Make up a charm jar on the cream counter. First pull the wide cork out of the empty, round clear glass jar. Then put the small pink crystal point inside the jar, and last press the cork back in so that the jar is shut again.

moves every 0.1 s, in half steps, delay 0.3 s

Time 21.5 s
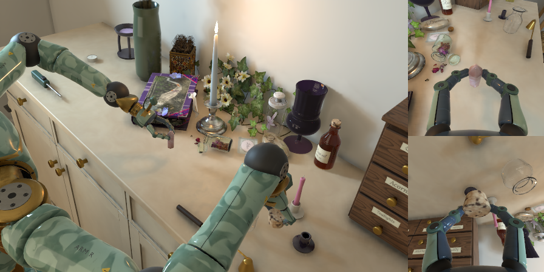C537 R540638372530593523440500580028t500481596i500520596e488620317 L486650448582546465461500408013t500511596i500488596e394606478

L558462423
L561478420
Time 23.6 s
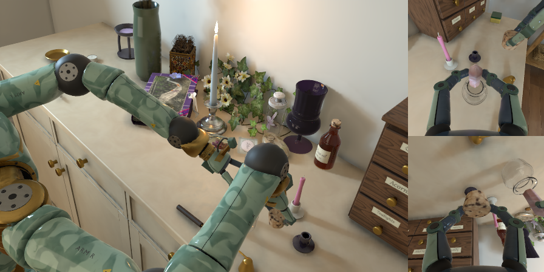C537 R540638372530593523440500580028t500481596i500520596e488620317 L529640395582546465461500408013t500511596i500488596e436599429

L496510494e506522507
L495524491e509532509
L495530496e508534510
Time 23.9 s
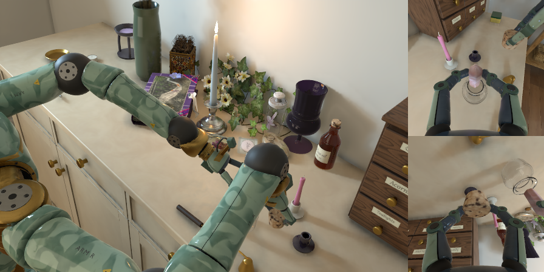C537 R540638372530593523440500580028t500481596i500520596e488620317 L528640395582546465461500408013t500511596i500488596e436599429

L495532497e510534511
L495534497e508536510
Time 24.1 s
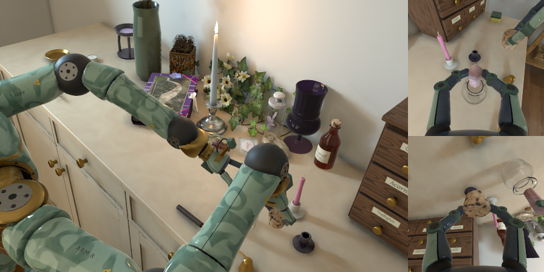C537 R540638372530593523440500580028t500481596i500520596e488620317 L528641395582546465461500408013t500511596i500488596e436600429

L494530499e505538513
L493516501
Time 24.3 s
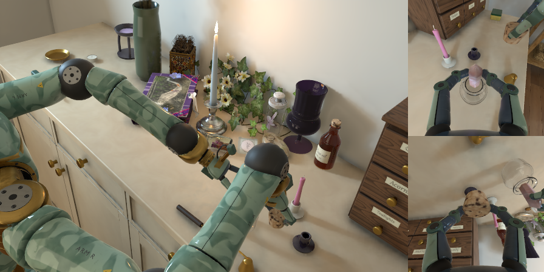C537 R540638372530593523440500580028t500481596i500520596e488620317 L529644394582546465461500408013t500511596i500488596e437603430

hold
hold
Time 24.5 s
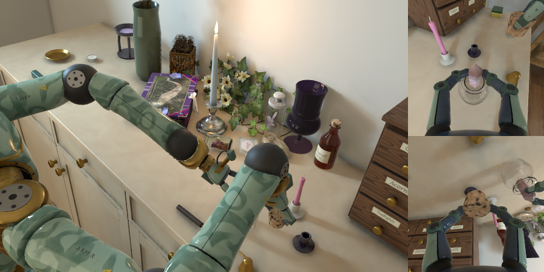C537 R540638372530593523440500580028t500481596i500520596e488620317 L529648394582546465461500408013t500511596i500488596e438607431

hold
hold
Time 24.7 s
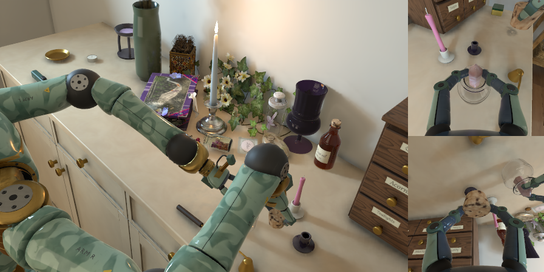C537 R540638372530593523440500580028t500481596i500520596e488620317 L529650394582546465461500408013t500511596i500488596e438610433

hold
L490500498
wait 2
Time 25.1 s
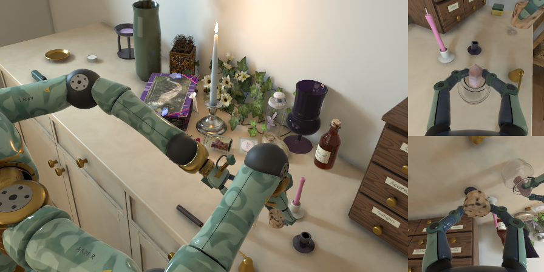C537 R540638372530593523440500580028t500481596i500520596e488620317 L529650394582546465461500408013t500511596i500488596e438610433

hold
Lt500495498i500507498
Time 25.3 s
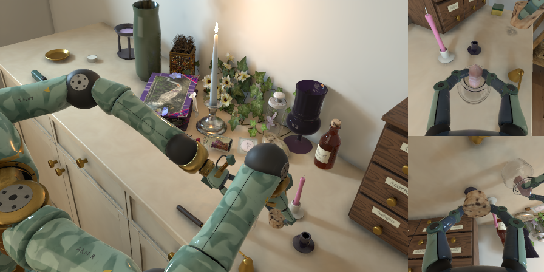C537 R540638372530593523440500580028t500481596i500520596e488620317 L529650394582546465461500408013t500511596i500488596e438610433

Lt500499500i500501500
Lt500502500i500498500
Lt500504500i500496500
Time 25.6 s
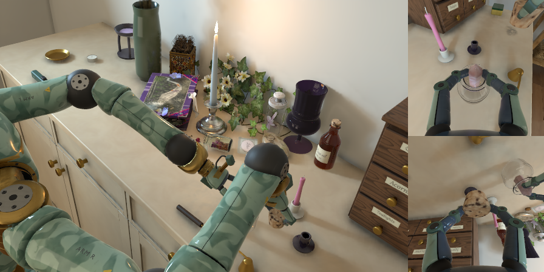C537 R540638372530593523440500580028t500481596i500520596e488620317 L529650394582546465461500408013t500511596i500488596e438611433

Lt500508500i500493500
Lt500508500
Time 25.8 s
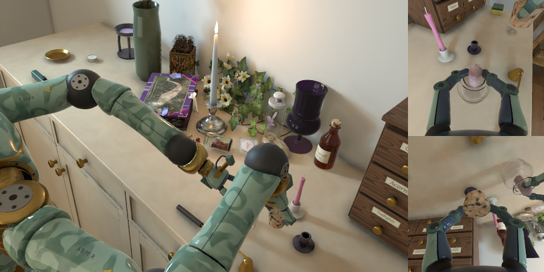C537 R540638372530593523440500580028t500481596i500520596e488620317 L529650394582546465461500408014t500512596i500487597e438611433

L492500498t500505500i500496500
hold
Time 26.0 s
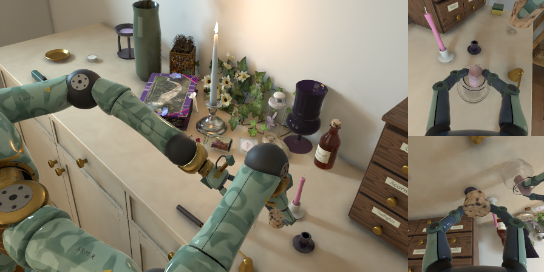C537 R540638372530593523440500580028t500481596i500520596e488620317 L529650394582546465461500408017t500514596i500485597e438611433

hold
hold
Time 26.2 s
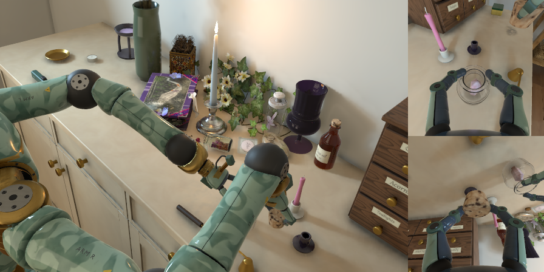C537 R540638372530593523440500580028t500481596i500520596e488620317 L528650394582546465461500408027t500519597i500481597e438611433

L488492501
L480480506e490498526
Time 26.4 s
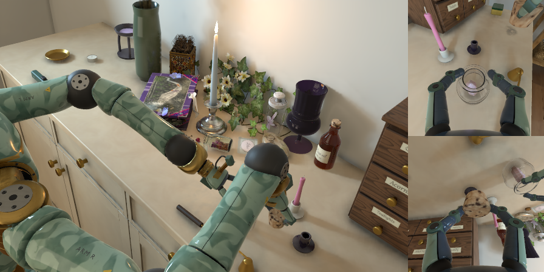C537 R540638372530593523440500580028t500481596i500520596e488620317 L528651394582546465461500408030t500521596i500480597e438611434

R491498509 L463468514e479494550
R483498527 L442464521
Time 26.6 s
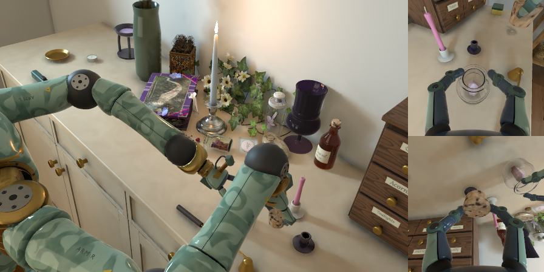C537 R540638372530593523440500580028t500481596i500520596e488620317 L528651394582546465461500408030t500521596i500480597e438611434

R472500551 L430468527
R460502572 L427474528
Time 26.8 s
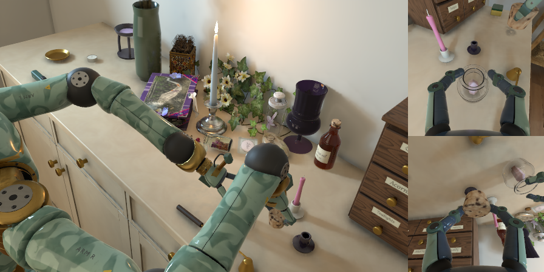C537 R540638372530593523440500580028t500481596i500520596e488620317 L527649394582546465461500408030t500521596i500480597e437611437

R457508579 L436482523
R459518574 L452488518
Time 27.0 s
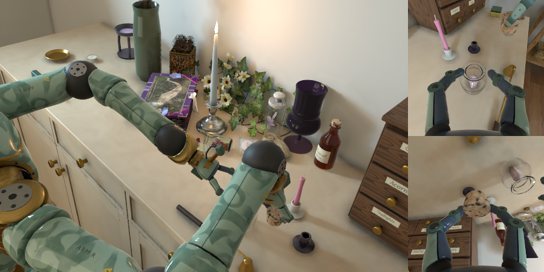C537 R539638374530593523440500580028t500481596i500520596e489620318 L521645397582546465461500408030t500521596i500480597e433610444

R468526554 L472494509
R482530529 L488496503
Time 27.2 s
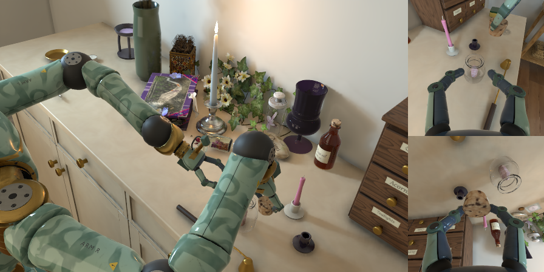C537 R535638382530593523440500580028t500481596i500520596e491620322 L514642400582545465461500408030t500521596i500480597e429609452

R490524511 L496498500
R495510502
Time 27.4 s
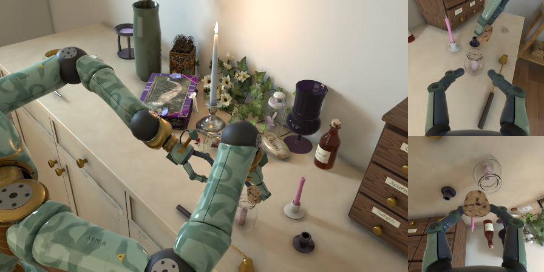C537 R530641392530593522440500580028t500481596i500520596e493621327 L508641403582545465461500408030t500521596i500480597e425608457

hold
hold
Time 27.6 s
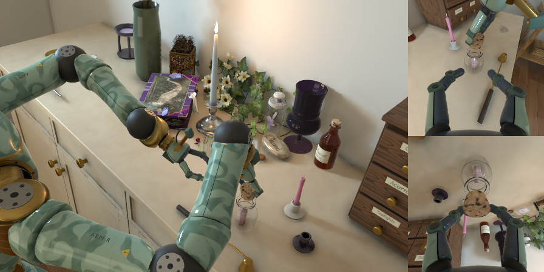C537 R529645394530593523440500580028t500481596i500520596e494622328 L507640403582546465461500408030t500521596i500480597e424608458

hold
hold
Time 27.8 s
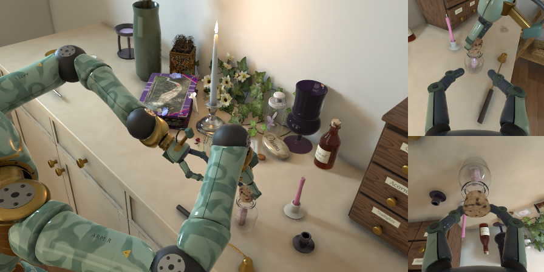C537 R529645394530593523440500580028t500481596i500520596e493622328 L507641403582546465461500408030t500521596i500480597e424608458

L498498499
L500498500
R497498501
hold
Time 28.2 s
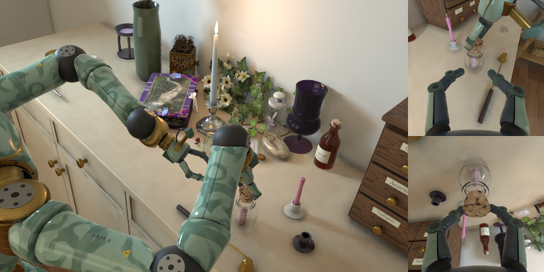C537 R529645394530593523440500580028t500481596i500520596e493622328 L507641403582546465461500408030t500521596i500480597e424608458

hold
R498508499
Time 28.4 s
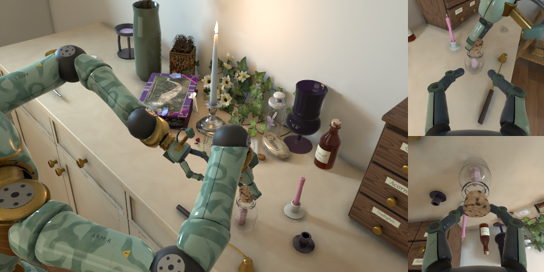C537 R529645394530593523440500580028t500481596i500520596e493622328 L508641403582546465461500408030t500521596i500480597e425608457

R498518499
R498522499
R497522501
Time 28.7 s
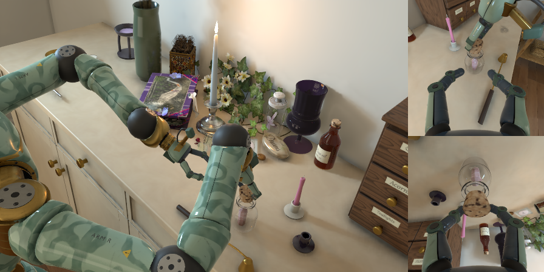C537 R529646395530593523440500580028t500481596i500520596e493622328 L508641403582546465461500408030t500521596i500480597e425608457

R496524500
R498522499
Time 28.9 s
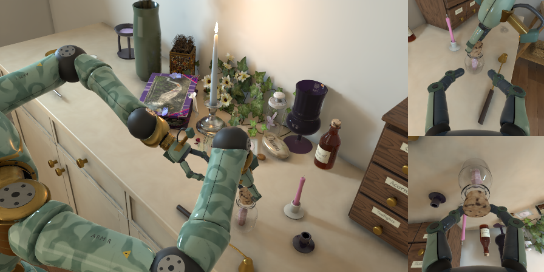C537 R529648394530593523440500580028t500481596i500520596e493622327 L508641403582546465461500408030t500521596i500480597e425608457

R498518499
Ri500460471
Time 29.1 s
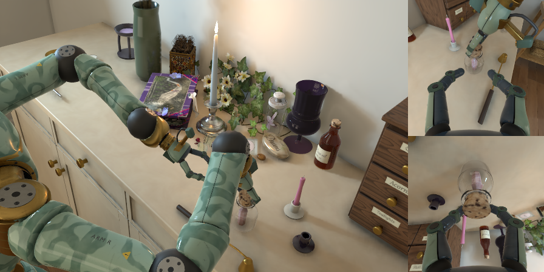C537 R529650394530593523440500580027t500481596i500519596e493623327 L508640403582546465461500408030t500521596i500480597e425608457

hold
hold
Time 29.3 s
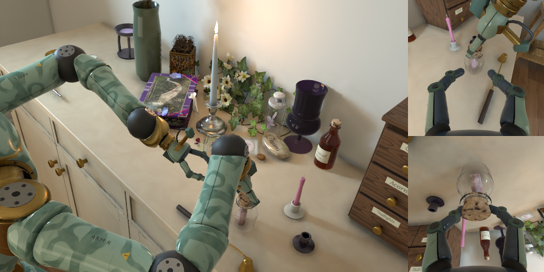C537 R529651394530592523440500580027t500481595i500519595e493623327 L507640403582546465461500408030t500521596i500480597e425608457

R500508500
R500498500
R498490499
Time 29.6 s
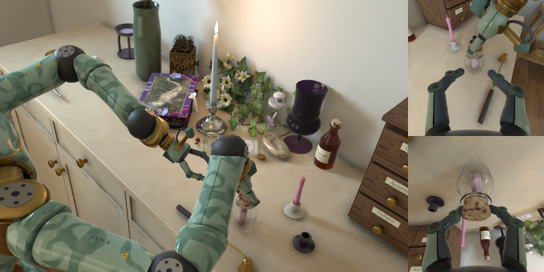C537 R529651394530592524440499580027t500481595i500519595e493623327 L508641403582546465461500408030t500521596i500480597e425608457

R497486501
R496486500 L496496500
